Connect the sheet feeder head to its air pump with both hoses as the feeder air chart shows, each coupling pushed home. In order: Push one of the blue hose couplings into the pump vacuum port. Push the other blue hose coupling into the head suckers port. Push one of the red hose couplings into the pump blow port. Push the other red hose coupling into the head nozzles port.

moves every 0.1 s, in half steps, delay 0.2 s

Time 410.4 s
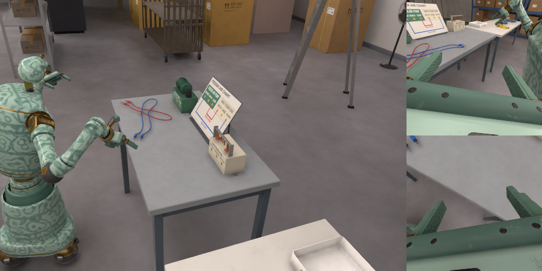C531 R418724583549573548584475451110e343735539 L285714739580508441440516421110e216776751

hold
R497494499 L497494499e489492500
R497482499e496482495 L497482499e474474500
R497464497e493462492 L497466497e462452498
R497450497501500497500e493448492 L495452498502500499500e461438498
R497442497e495442493 L496444500e465432503
R497442499e498442494 L500444500e470434505
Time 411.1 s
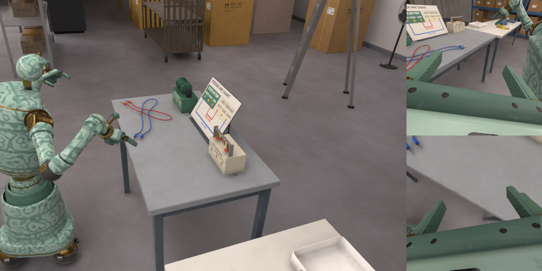C531 R418718583550573548584475451110e342731538 L284709739580508441440516422110e212770751

R500452500e498446494 L500452500e474440500
R501456502e496448495 L500456500e477444496
R500454500500500500500e498446494 L500454500e477444496
R500454500e498446494 L500454500e478442498
R501456502e498448494 L501456502500498500500e476442499
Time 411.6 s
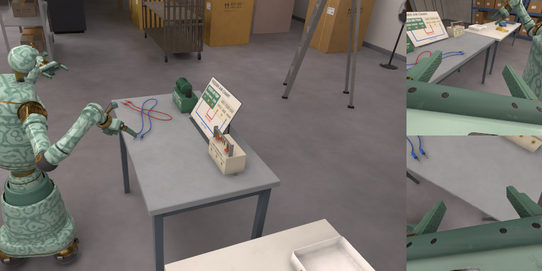C531 R418705583550572548583475451110e341717537 L284696739580508440440517422110e205753752

R501462502e497454497 L501464502e477446496
R501476502498500501500e494462496 L501476502e477454490
Re497480499 L503490501498500501500e482472492
hold
R502500499
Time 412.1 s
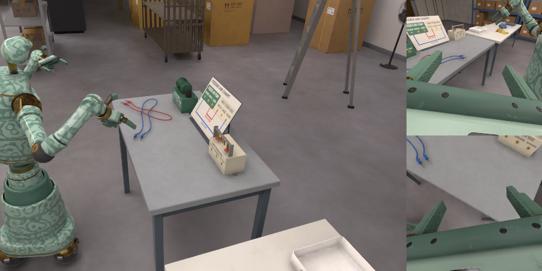C531 R418696583550573547584475451110e340704535 L284687739580508441440517422110e199739751

hold
hold
hold
B502498499
B505496497
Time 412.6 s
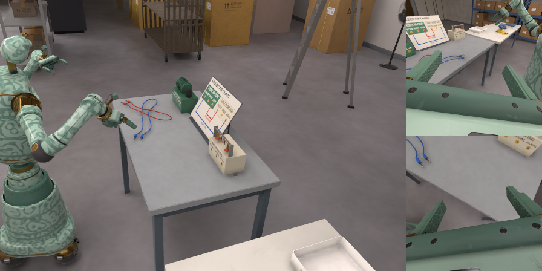C531 R418696583550573547584475451110e340704535 L285687739580508441440516421110e198738751

B508493496
B512490494
B515487492
B518484491
B521481490
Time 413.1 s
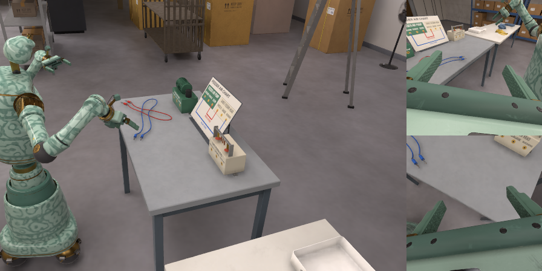C531 R422696580550573547583475450110e343704534 L291687738579508439439516422110e203738751

B524479488
B527477486
R500500500 B529475485
B531473484
B532471484
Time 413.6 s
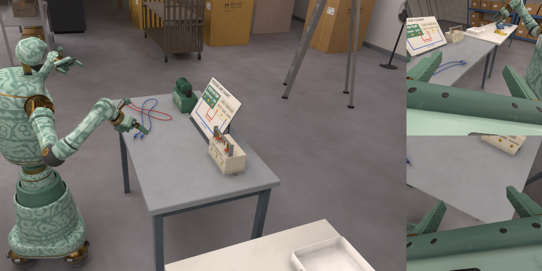C531 R436696571552573544581475446110e354704529 L311687735577508436436516425110e223738751

B533470483
B534469483
B535469482
B536469482
B536469482
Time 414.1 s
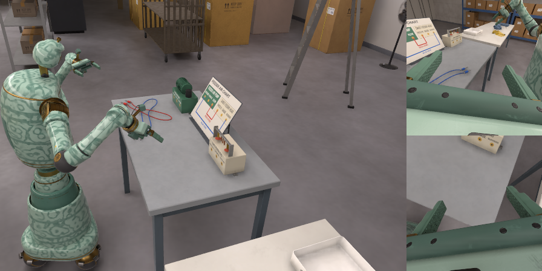C531 R454696557555573541577475442110e369704520 L340687728573508432431516429110e252738750

B535469482
B534470482
B533471483
B531472484
B530474485
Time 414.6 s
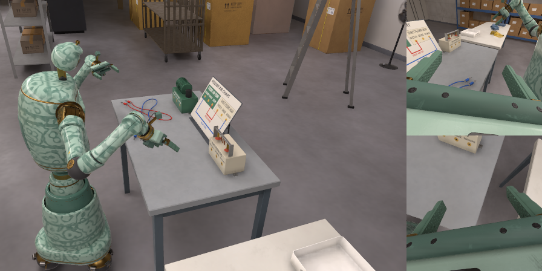C531 R474696540558573537573475436110e389704508 L373687718567508427426516434110e289738746

B528476486
B525478487
B523480489
B520482490
B517485491
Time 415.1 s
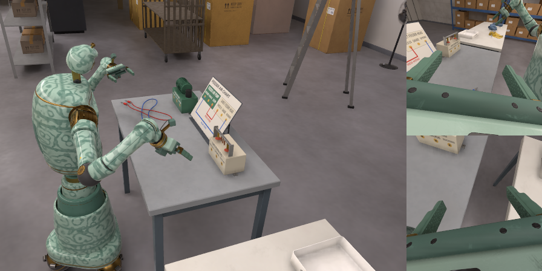C531 R487696528559573534570475433110e399704500 L393687711564508424424516438110e309738742

B514488493
B511491495
B507494497
hold
hold
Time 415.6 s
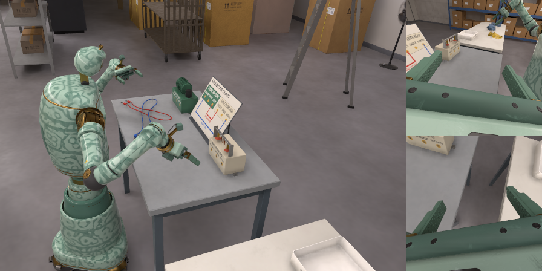C531 R494696521560573533568475431110e406704495 L405687706562508422422516440110e323738739

hold
hold
hold
L508522493504506505460
L516546485508512510460
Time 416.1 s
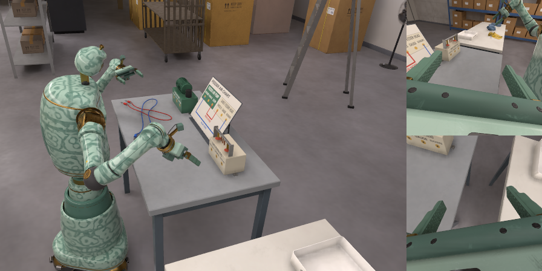C531 R494696520560573533568475431110e406704494 L405687706562508422422516440110e324738739

L523566478511518513460
L526576474515524516464
L526580473517526517500
L524582473519526516500
L524584473521524515500
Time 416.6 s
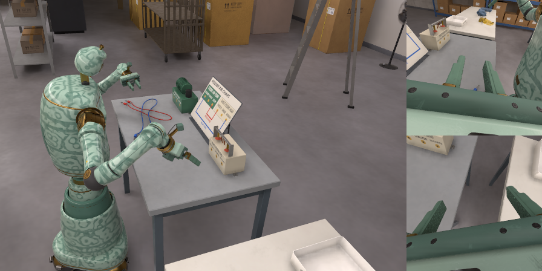C531 R494696520560573533568475431110e406704494 L411701701548521415412512453034e326734742

L524584473521524515500
L522582474523526515500
L520582475525526514500
L520584475524526512500
L519586473525524509500
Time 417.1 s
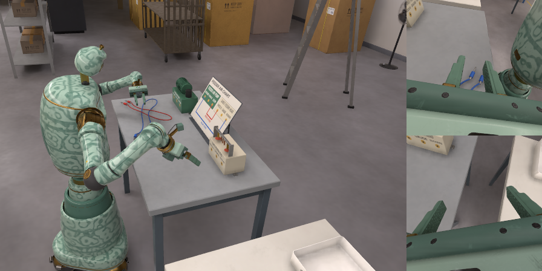C531 R494696520560573533568475431110e406704494 L417723694524541412403506477034e336728748

L517584472524524508500
L514580471524522508500
L509570473521518505500
L503554480516512502500
L500530489509506501500
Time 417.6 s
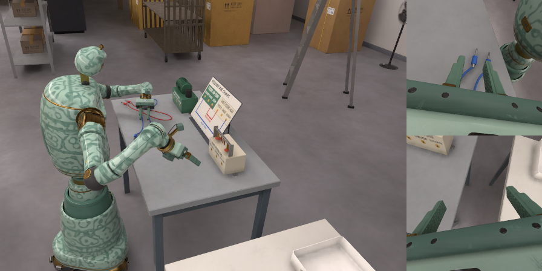C531 R494696520560573533568475431110e406704494 L422745687502560420400501498034e351729747

hold
hold
L498498501500500500500
L497500497500500500496
L493508483
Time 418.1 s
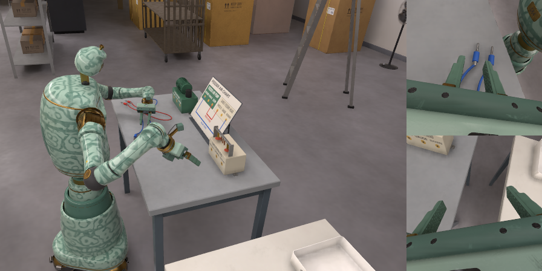C531 R494696520560573533568475431110e406704494 L423750685498564424400500503034e355730745

L490520470e497522486
L488532464e494528481
L490540465
L493542471
L494542479
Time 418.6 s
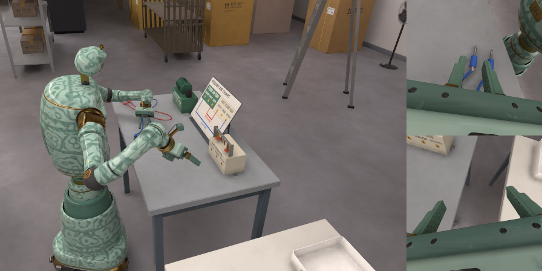C531 R494696520560573533568475431110e406704494 L421755679498564424400500503030e354733743

L497534486
L497528493
L499516496
hold
hold
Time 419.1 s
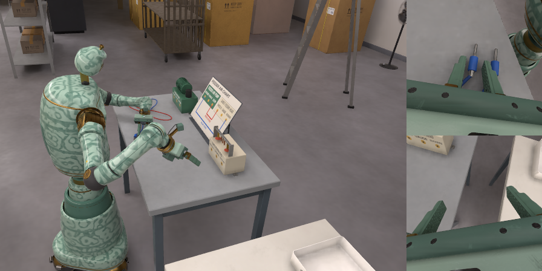C531 R494696520560573533568475431110e406704494 L420764675498564423400500503030e353738740

hold
hold
L500498500500500500470
hold
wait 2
L500496500
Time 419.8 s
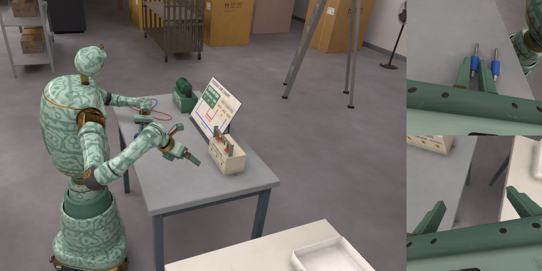C531 R494696520560573533568475431110e406704494 L420765675498564423400500503014e353738740

L501474504500496500500
L504450509500488500500
L505436530500478500500
L505438552500468500500
L507448572500462500500e447478523
L508462581500460500500
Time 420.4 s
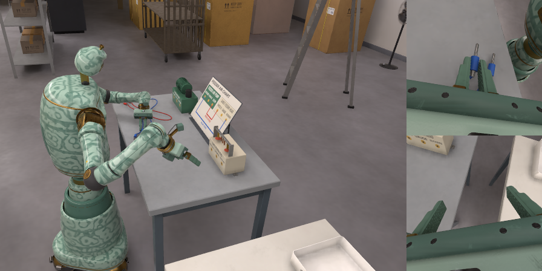C531 R494696520560573533568475431110e406704494 L421754679507565424400500491014e351735742

L508472585498460501500
L509478587500460500500
L509484589500460500500
L509488587500460500500
L509492587500460500500e458486502
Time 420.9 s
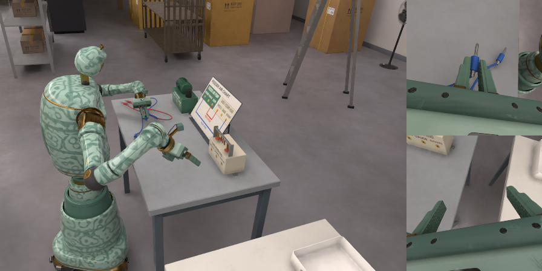C531 R494696520560573533568475431110e406704494 L423746700533564431410500457014e336729748

L510492586502462499500e463490500
L510494586503460501500e467492498
L510496586501460502500
L509498587500460500500
L509500587502460499500
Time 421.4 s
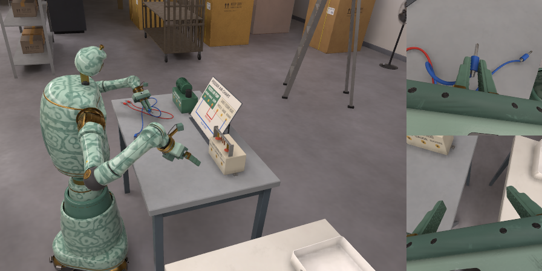C531 R494696520560573533568475431110e406704494 L426743723555564447430500428014e326724749

L510500586503460501500
L512500585501460502500
L513502587500460500500e498508494
L511504588502460499500e502512495
L511504588503460501500
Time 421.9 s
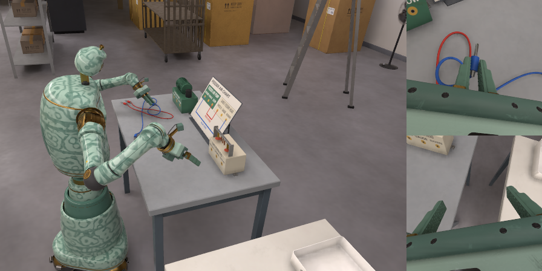C531 R494696520560573533568475431110e406704494 L429743745570564469460500408014e321723748

L515506587503460501500
L518506588502460499500
L518508590502460499500
L521508591503460501500
L525512589501460502500
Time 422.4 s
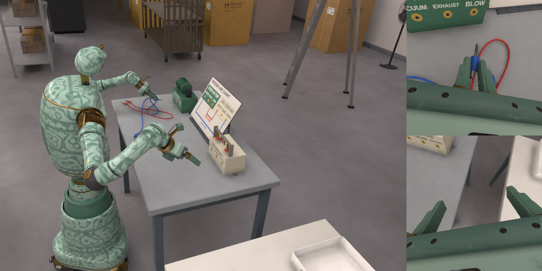C531 R494696520560573533568475431110e406704494 L433744768577564496494500400014e323725748

L530514587503462501500
L535514578502464499500
L539514560502470499500
L538512541503476501500
L523506521503486501500
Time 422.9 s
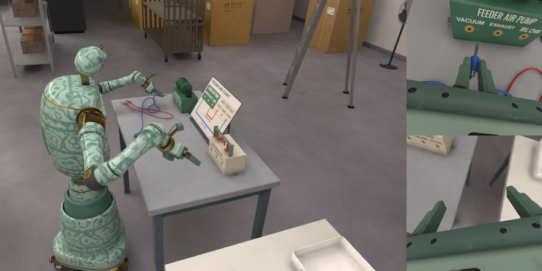C531 R494696520560573533568475431110e406704494 L440747791574564521528499404014e334727749

hold
L501500497
hold
hold
hold
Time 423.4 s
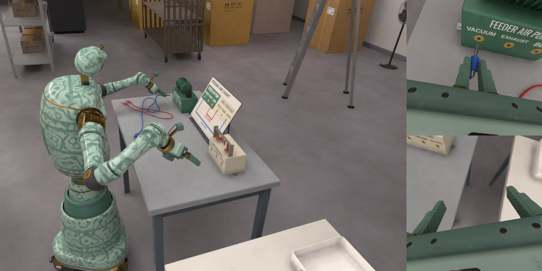C531 R494696520560573533568475431110e406704494 L444749795571564528536500407014e341728748

L508510499500498500500
L514522499500496500500
L522520502
L524510506
L523502508
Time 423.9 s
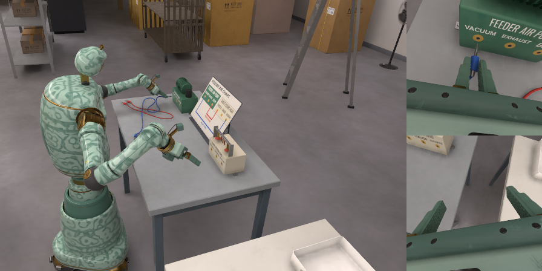C531 R494696520560573533568475431110e406704494 L447752795571564529538500407014e344730747

L520500507
L520498507
L522498506
L522498506
L522498506
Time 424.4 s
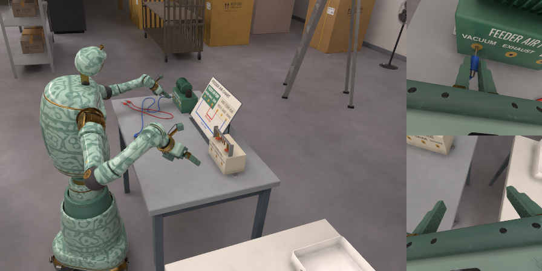C531 R494696521560573533568475431110e406704494 L452753797571564529538500407015e350730746

L525498509
L524498508
L525496509
L530496512
L533496513
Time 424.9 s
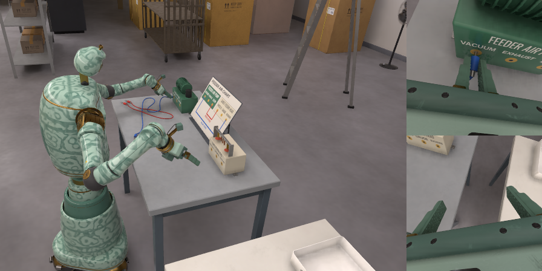C531 R493696520560573533568475431110e407704495 L454753798570566528538500407014e355729746

L530496512
L523494508
L519494505
L510494503
L501494497e487514494
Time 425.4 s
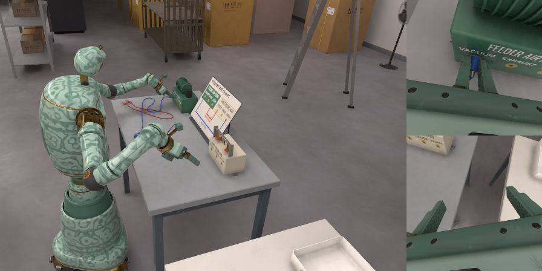C531 R493696520560573533568475431110e406704494 L457753799569567528538500407014e359727746

L499494496e491514493
Le498508494
hold
L503494497501500497500
hold
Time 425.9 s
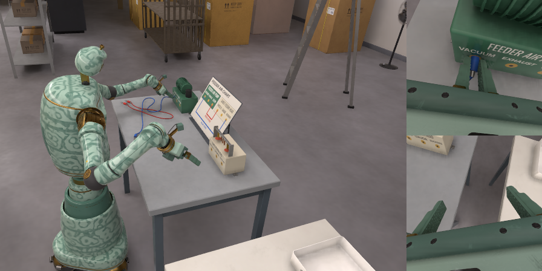C531 R494696520560573533568475431110e406704494 L457753799570565529538500408014e358729745

hold
L499494496501500497519
hold
L497498499
hold
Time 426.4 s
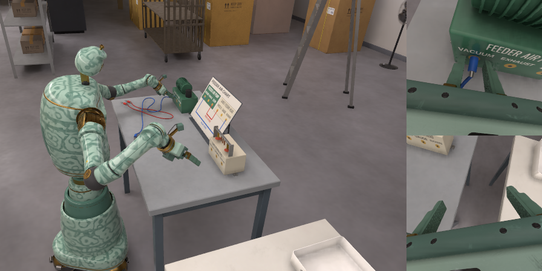C531 R494696520560573533568475431110e406704494 L457752799570565530538501408033e357729745

L498496501
L484478493
L469456487499502498500
L458448471498514501500
L457452452499528503500
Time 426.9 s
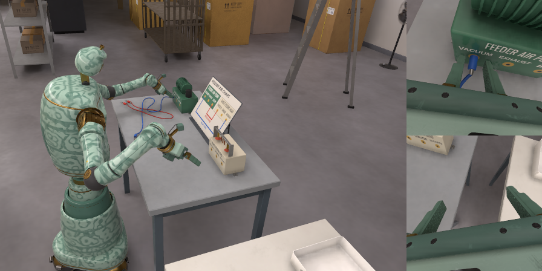C531 R494696520560573533568475431110e406704494 L454748797571564530538500408033e353729747

L460464436499536503500
L463474424496540501500
L466482421496540501500
L468488420497540503500
L468492420499540503500
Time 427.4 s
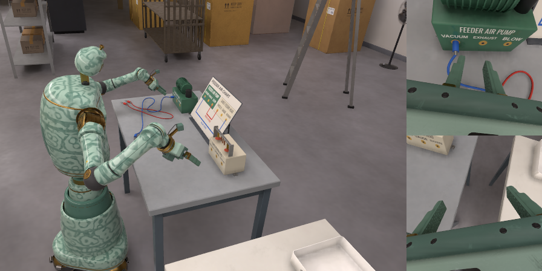C531 R494696520560573533568475431110e406704494 L445740783575565510513501401033e341724750

L471492421499540503500e470492501
L471494421499540503500
L474496422497540503500
L472498423499540503500
L472500423499540503500
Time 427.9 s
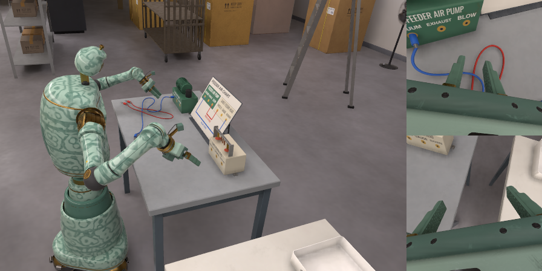C531 R494696520560573533568475431110e406704494 L437738763572567485478501402033e331721751

L472500423499540503500
L474502424499540503500
L474504424501540502500
L472504425501540502500
L472504425499538503500e506502500
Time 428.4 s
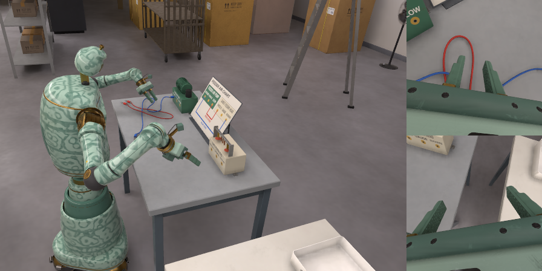C531 R494696520560573533568475431110e406704494 L431739743561569462446501416033e328719752

L472504425499538503500e511504500
L472506425501540502500e513502501
L473506427503540501500e516502502
L472508425501540502500
L472510425501538502500
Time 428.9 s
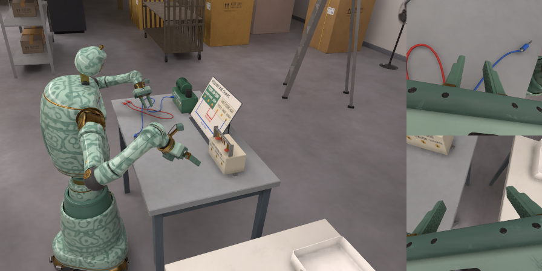C531 R494696520560573533568475431110e406704494 L424741724543571444421500439033e329718752

L472510425501538502500
L472512425503538501500
L474516424503540501500
L474520424502540499500
L476522428500538500500
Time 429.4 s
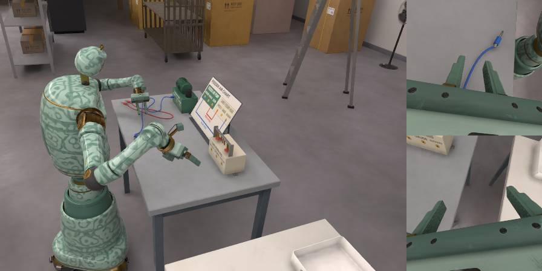C531 R494696520560573533568475431110e406704494 L417744705521573435405500469033e335721752

L477526432500534500500
L482528445503528501500
L486528460502522499500
L492518480500514500500
hold
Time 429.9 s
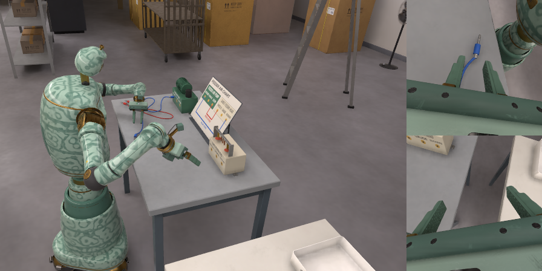C531 R494696520560573533568475431110e406704494 L411751688501574433400500499033e344726749

hold
L500498500
L499500498500498500497
L499508486502496499500
L497516471502496499500
L496526463500496500500
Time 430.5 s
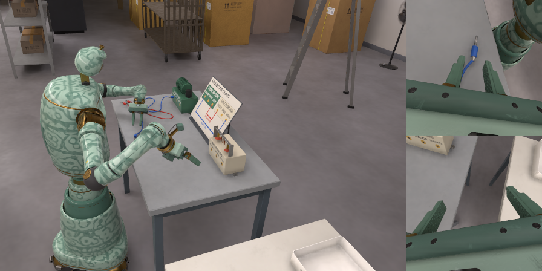C531 R494696520560573533568475431110e406704494 L411753686498574433400500503030e346727748

L497534465500496500500
L497538471500496500500
L498536479e495524483
L499530487
L499524492
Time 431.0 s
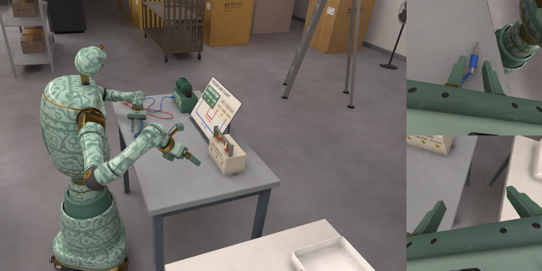C531 R494696520560573533568475431110e406704494 L410761677500574433400500499030e346733745

L499514496
hold
hold
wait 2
L500498500500500500469
hold
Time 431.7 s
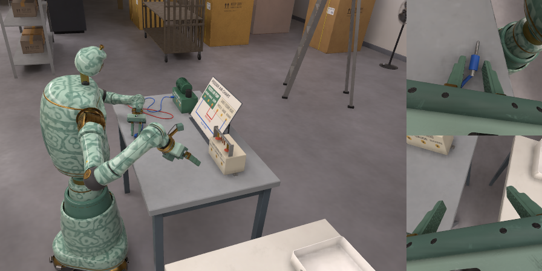C531 R494696520560573533568475431110e406704494 L410765676501574433400500499030e345736743

hold
hold
L500490500500498500500
L500470500501492502500
L504456500500482504500
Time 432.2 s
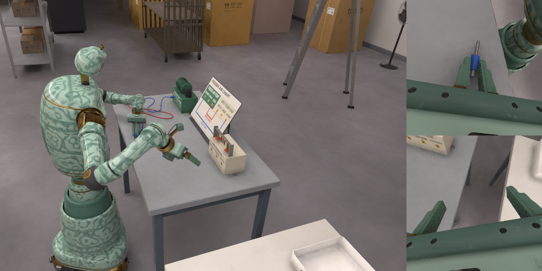C531 R494696520560573533568475431110e406704494 L410765676501574433400500499014e345735743

L509454501497472508500
L516458502495466509500
L521460505493462509500
L526464505493462509500
L528468506493462509500e500514489
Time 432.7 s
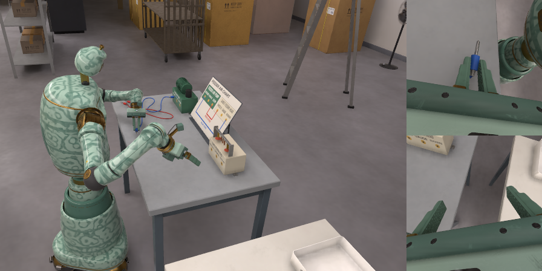C531 R494696520560573533568475431110e406704494 L413755677511574433403494477014e344734744

L532472509493462509500
L534476510493462509500
L536478509493462509500
L537482511495462509500
L537484511494462507500
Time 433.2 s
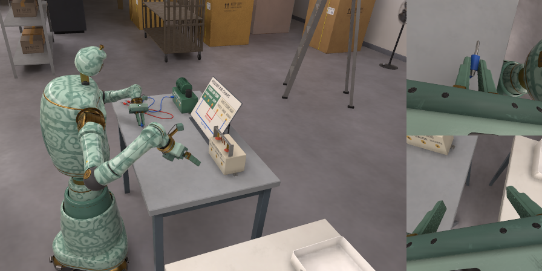C531 R494696520560573533568475431110e406704494 L422747679530570436419482444014e345737741

L537486511492462507500
L537488511490460508500
L539488512490460506500e513520480
L539490512491462506500e515522477
L539492512491462506500
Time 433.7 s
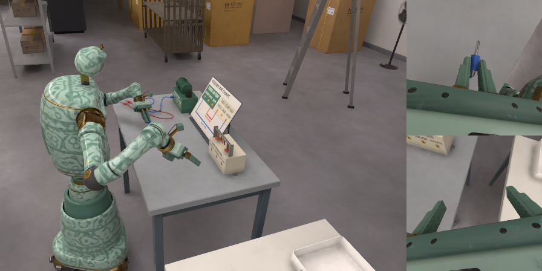C531 R494696520560573533568475431110e406704494 L430743682544569442442473423014e347740739

L539494512491462506500
L538494515489462504500
L538494515489462504500
L540496514489462504500
L540496514490462502500
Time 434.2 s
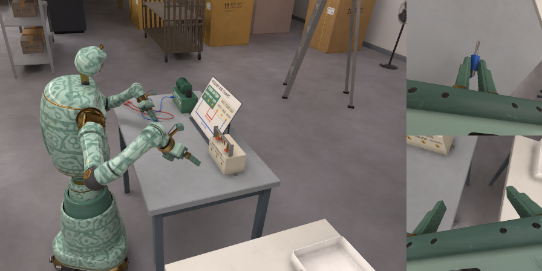C531 R494696520560573533568475431110e406704494 L441742685559566454472462412014e352745734

L540498514490462502500e517500495
L540498514488462503500e518488508
L542498518488462503500e520484512
L541500516487462501500e521480515
L540500514489462500500e522456539
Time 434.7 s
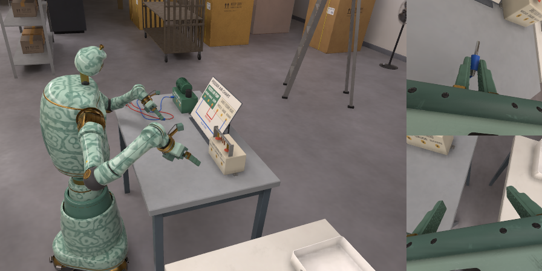C531 R494696520560573533568475431110e406704494 L453741690571564471507451413014e358745731

L536500514491468499500e524428560
L529502514491474499500e523410564
L518502512494482500500e515426550
L506500509496492500500e507460523
hold
